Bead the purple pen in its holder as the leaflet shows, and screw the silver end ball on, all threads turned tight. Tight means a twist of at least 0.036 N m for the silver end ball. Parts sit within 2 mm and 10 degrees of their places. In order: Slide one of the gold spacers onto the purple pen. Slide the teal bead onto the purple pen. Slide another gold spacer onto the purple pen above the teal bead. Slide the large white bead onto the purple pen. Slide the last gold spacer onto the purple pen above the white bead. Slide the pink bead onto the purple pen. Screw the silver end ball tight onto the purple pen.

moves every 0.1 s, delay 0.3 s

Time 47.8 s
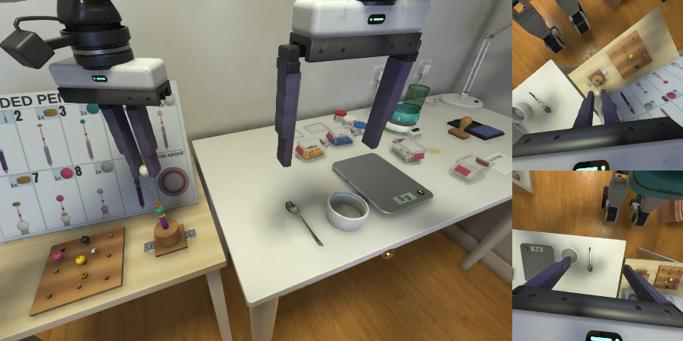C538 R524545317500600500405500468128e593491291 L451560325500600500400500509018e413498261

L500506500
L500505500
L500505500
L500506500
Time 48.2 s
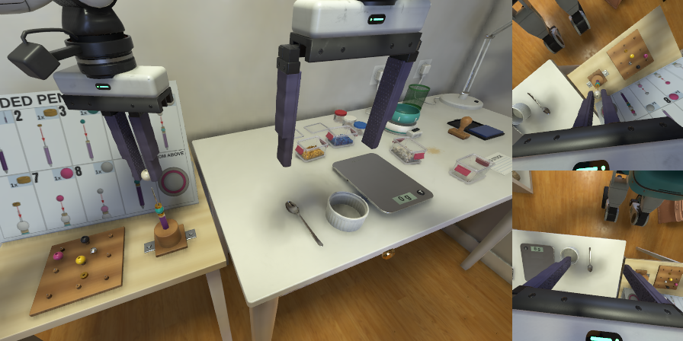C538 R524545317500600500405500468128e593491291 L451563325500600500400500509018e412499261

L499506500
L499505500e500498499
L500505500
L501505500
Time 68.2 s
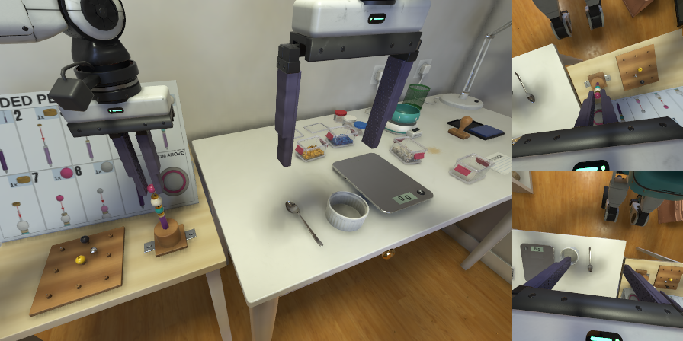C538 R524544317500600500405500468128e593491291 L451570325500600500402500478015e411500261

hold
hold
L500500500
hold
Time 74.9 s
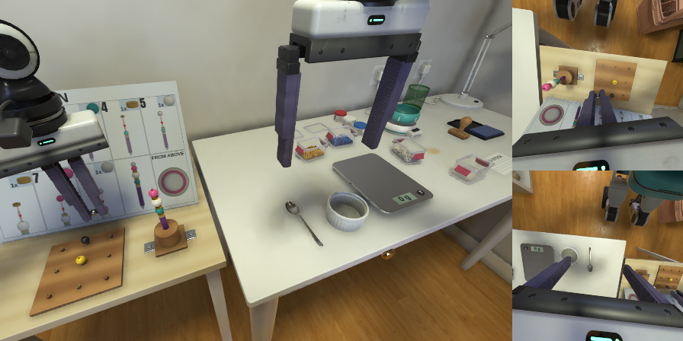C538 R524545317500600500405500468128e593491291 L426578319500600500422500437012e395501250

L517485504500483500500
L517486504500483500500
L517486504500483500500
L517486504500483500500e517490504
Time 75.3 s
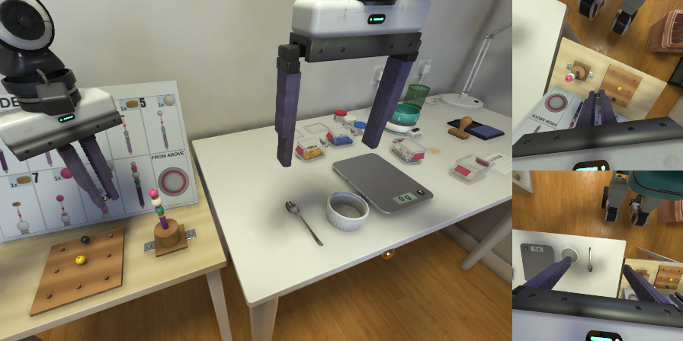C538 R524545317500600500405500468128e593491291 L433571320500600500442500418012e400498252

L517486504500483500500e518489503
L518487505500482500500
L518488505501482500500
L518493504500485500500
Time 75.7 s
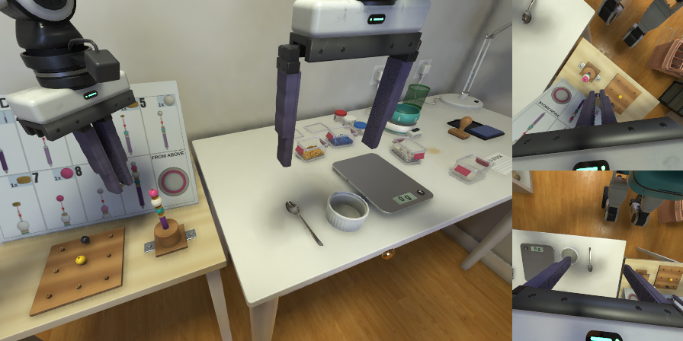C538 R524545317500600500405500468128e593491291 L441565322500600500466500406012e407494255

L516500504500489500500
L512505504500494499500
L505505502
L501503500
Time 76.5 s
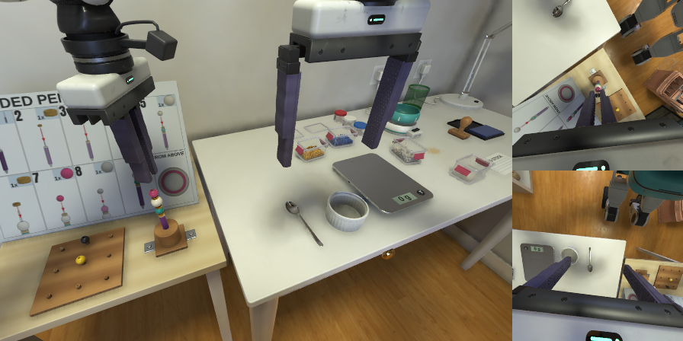C538 R524545317500600500405500468128e593491291 L451562325501600500494500400012e417492258

L500500500500500500500
hold
hold
hold
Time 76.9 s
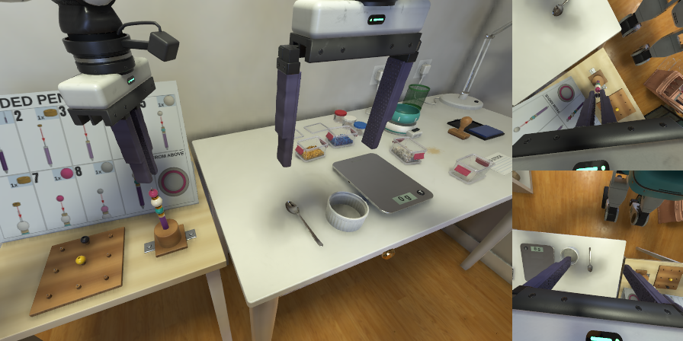C538 R524545317500600500405500468128e593491291 L451562325500600500495500400012e417492258

L500501500
L500504500
L500506500
L500506500
L500505500
L499505500
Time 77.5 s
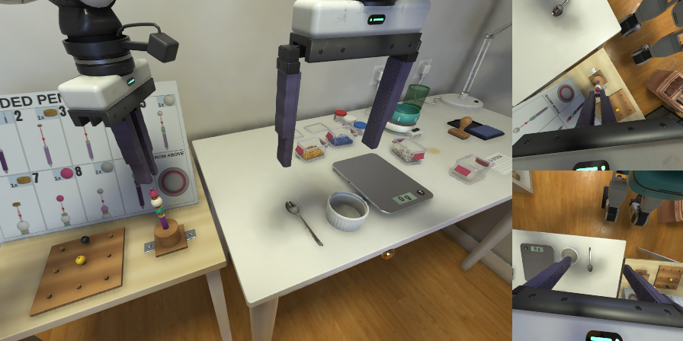C538 R524545317500600500405500468128e593491291 L451563325500600500495500400012e417492258

L499505500
L500505500
L500506500
L500506500
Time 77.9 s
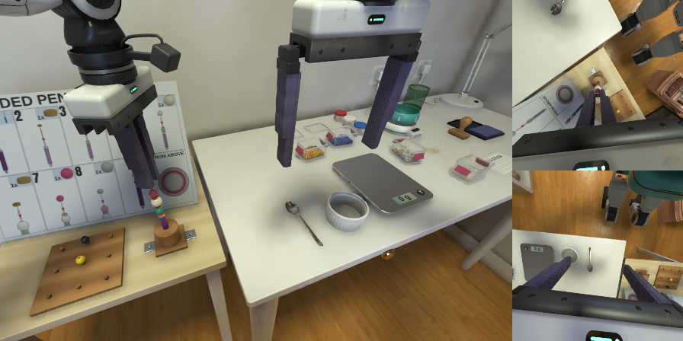C538 R524545317500600500405500468128e593491291 L451566325500600500495500400012e416493259

L500506500e501499500
L500505500
L500500500
hold
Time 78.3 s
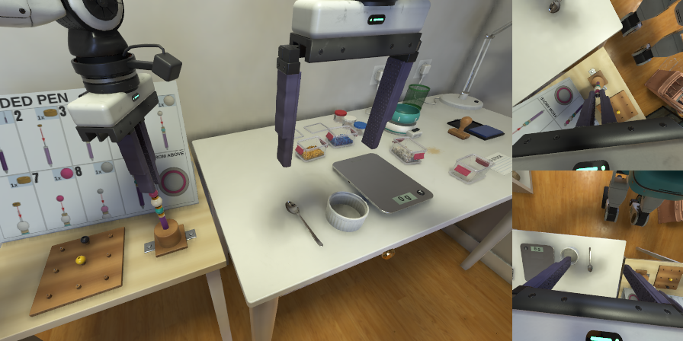C538 R524545317500600500405500468128e593491291 L451568325500600500495500400012e416494259

hold
hold
hold
hold
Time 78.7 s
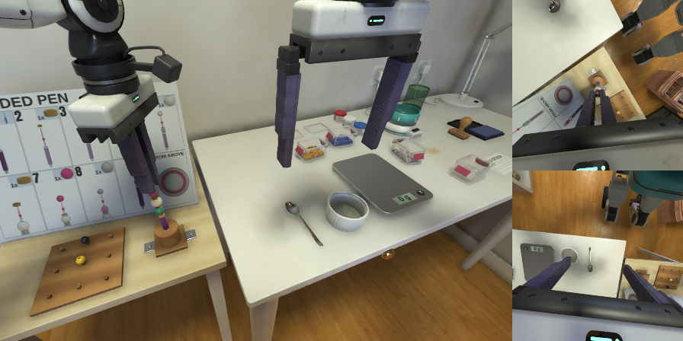C538 R524545317500600500405500468128e593491291 L451568325500600500495500400012e416493259

L496493497
L490489493
L480496488500501500500
L471508483500503500500
L465516480500504500500
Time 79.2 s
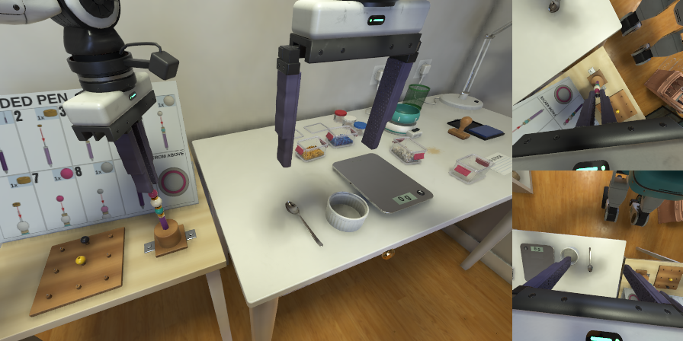C538 R524545317500600500405500468128e593491290 L450567324500600500495500400012e416493258

L464519479500504500500
L464522479499504500500
L466526480499505500500
L471532483499505500500e472520486
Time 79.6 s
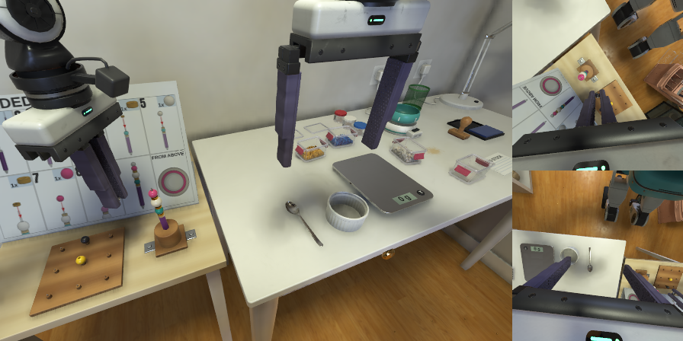C538 R524545317500600500405500468128e593491291 L437571316500600501490501401012e404492251

L477537487500504500500
L486540493500503501500e483523498
L495540497500503501500e489525505
L499535499
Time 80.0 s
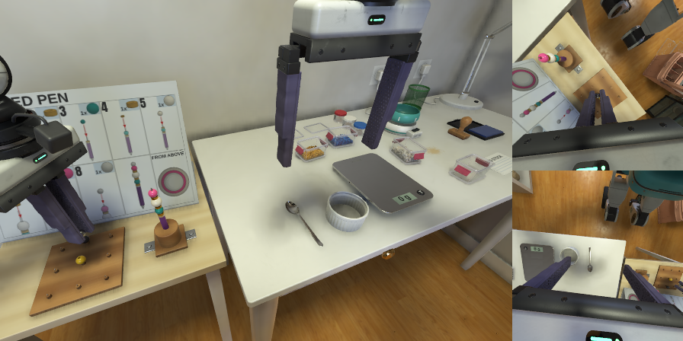C538 R524545317500600500405500468128e593491291 L424581309501600500484500401012e390499243

L500528500
L500519500
L500513500
L500506500
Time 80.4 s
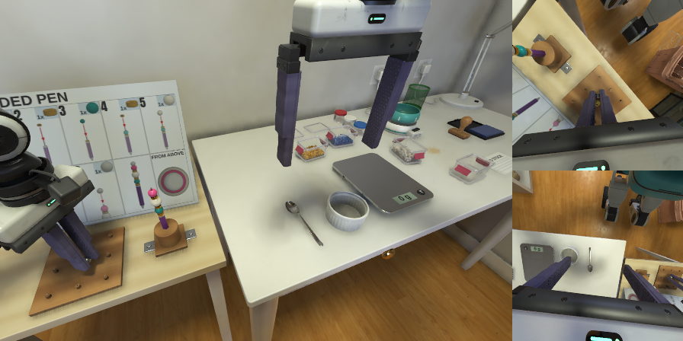C538 R524544317500600500405500468128e593491290 L420600306500600500480500402012e385508244

hold
hold
L501500500500500500510
L500500500500500500507
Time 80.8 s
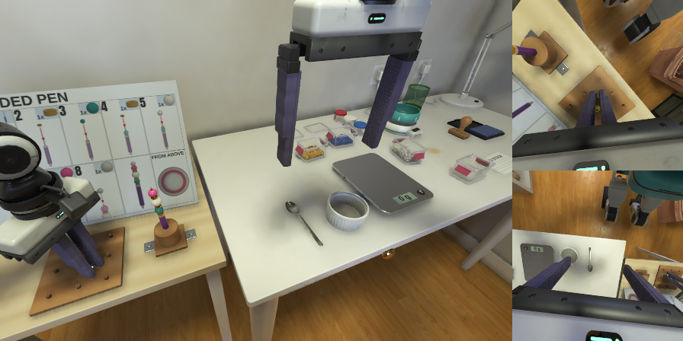C538 R524544317500600500405500468128e593491291 L420604307500600500480500402012e385511245

L500500500
hold
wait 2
L500499500
L500494500
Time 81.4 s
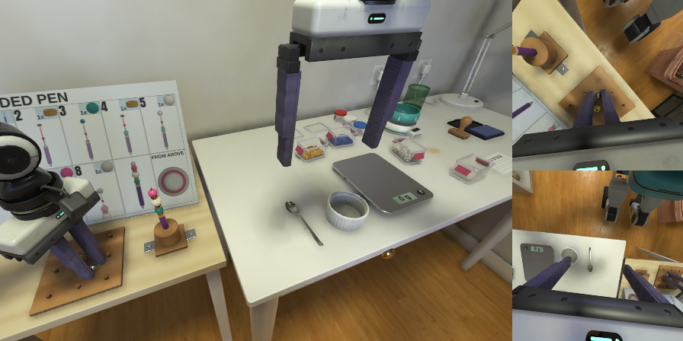C538 R524544317500600500405500468128e593491291 L420604306500600500480500402019e385511245

L500489500500501500500
L500486500500507500500
L500485501500515500500
L500491501500527500500e499499498
L500497500500538500500e498502499
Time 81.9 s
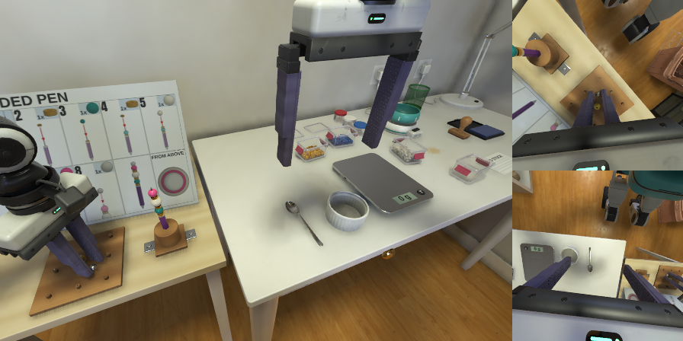C538 R524544317500600500405500468128e593491291 L420601306500600500477500403019e385510245

L500500500500545500500
L500501500500549500500
L500501500500548500500e497507500
L500500500500545500500
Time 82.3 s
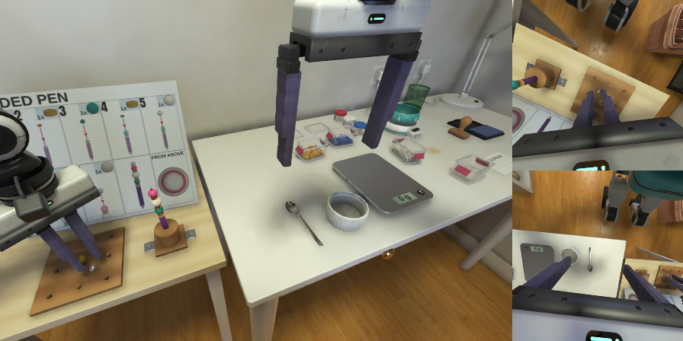C538 R524544317500600500405500468128e593491291 L420598307500600501435500424019e384510244

L500500500500536500500
L499500500500525500500e500501501
L500500500500513501500
hold
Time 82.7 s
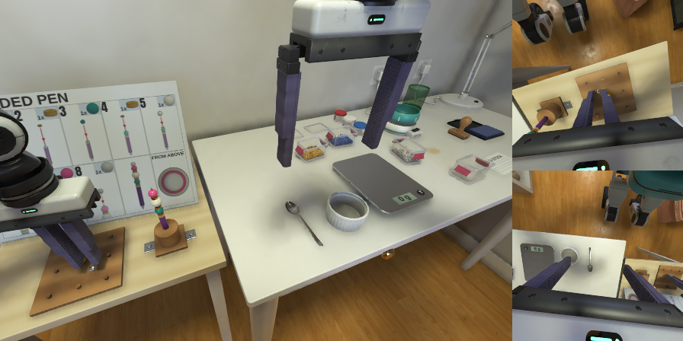C538 R524545317500600500405500468128e593491291 L420598307501600500401501484019e382514244

L500500500
hold
hold
L500500500500500500496
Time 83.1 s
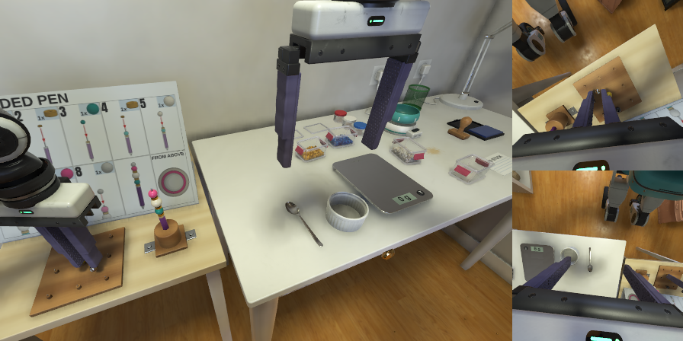C538 R524545317500600500405500468128e593491291 L420598307500600500400500501019e382514244

hold
L500500500500500500496
L500500500500500500496
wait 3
L500500500500500500497
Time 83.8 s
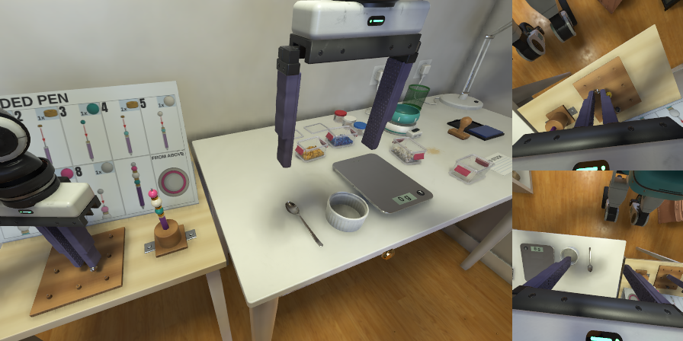C538 R524545317500600500405500468128e593491291 L420598307500600500400500501015e382514244

hold
hold
hold
L500500501500502500500
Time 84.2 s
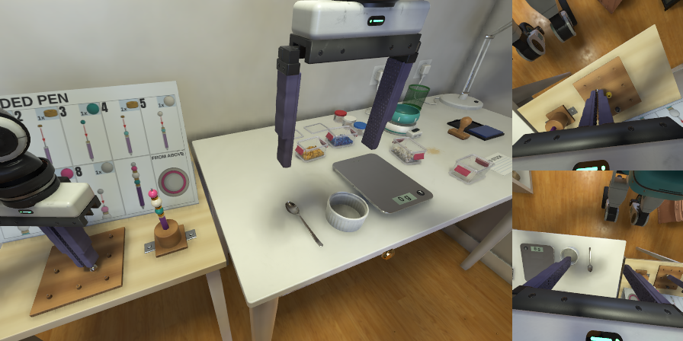C538 R524545317500600500405500468128e593491291 L420598307500600500400500501005e382514244

L500501502500504500500
L500503502500503500500
L500504502
L500505502
L500507501
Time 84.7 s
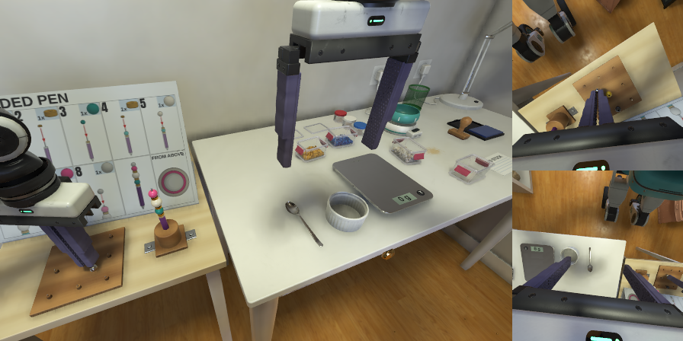C538 R524545317500600500405500468128e593491291 L420599307500600500400500504005e383514244

L501506500
L500504500
L500503500
hold
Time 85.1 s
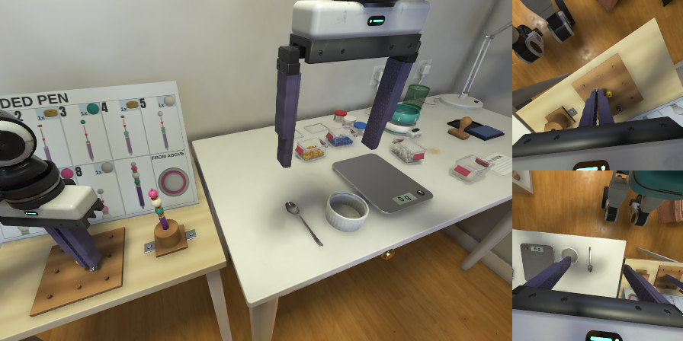C538 R524545317500600500405500468128e593491291 L420601308500600500400500505005e383516245

hold
hold
hold
L500501500
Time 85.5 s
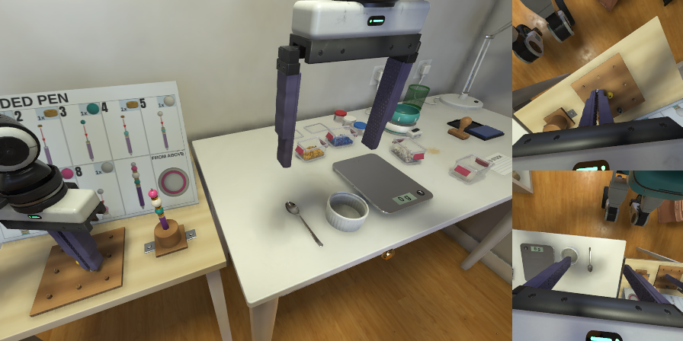C538 R524545317500600500405500468128e593491291 L420602308500600500400500505005e383516245

hold
L500501499
L500501498
L499501496
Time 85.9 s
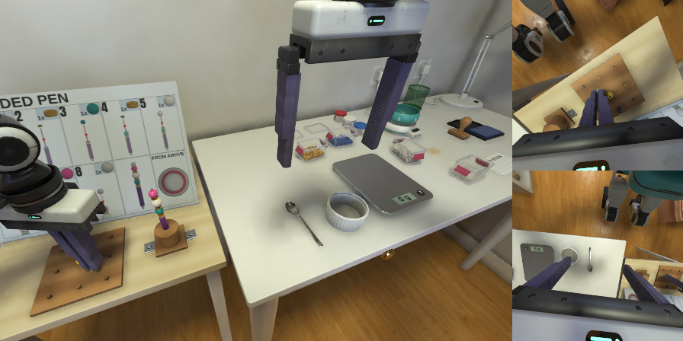C538 R524545317500600500405500468128e593491291 L420602308500600500400500505005e383516245

L499501495
L499502494
L500501494
L499501493
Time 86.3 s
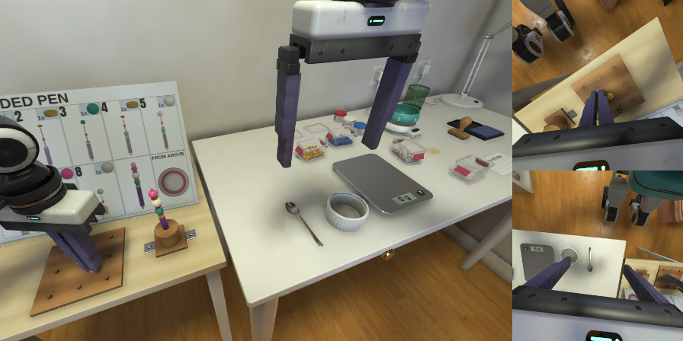C538 R524545317500600500405500468128e593491291 L420602307500600500400500505006e382516245

L499502493
L499502494
L499502495
L499502496
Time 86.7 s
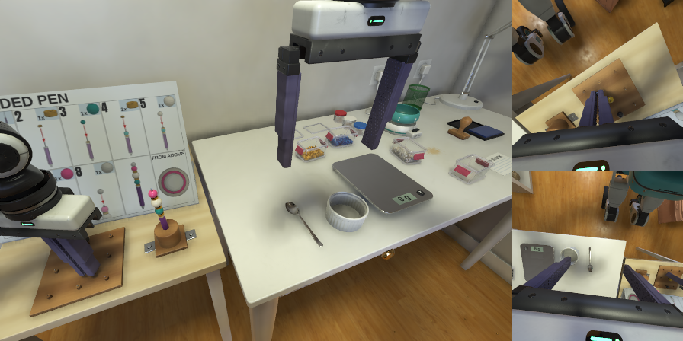C538 R524545317500600500405500468128e593491291 L420602304500600501400500505006e381516243

L500502497
hold
hold
hold
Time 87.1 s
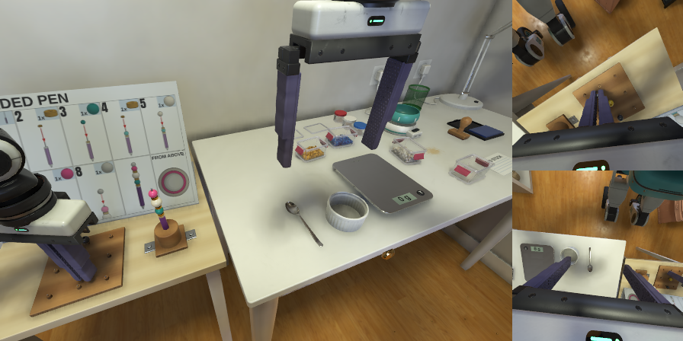C538 R524545317500600500405500468128e593491291 L420602302500600501400500505006e380516241

L500499500499501499515
L500498500
L500496501500500500500
L500495502
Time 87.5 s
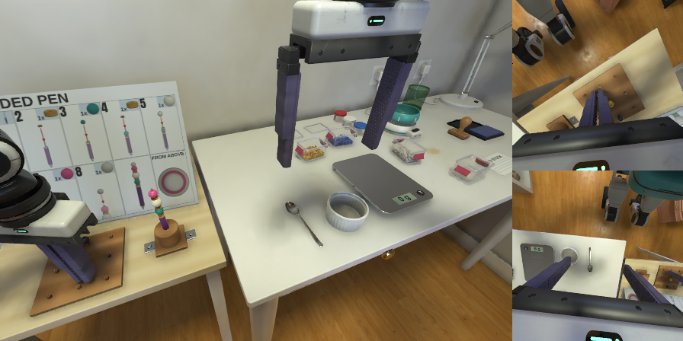C538 R524545317500600500405500468128e593491291 L420602302500600501400500505005e380516241

L500496503
L500497503
L501499502
hold
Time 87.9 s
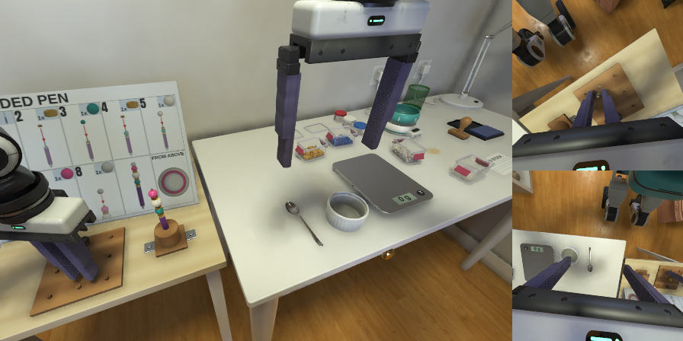C538 R524545317500600500405500468128e593491291 L420601302500600500400500505020e380516241

hold
hold
hold
L500505501500499500500
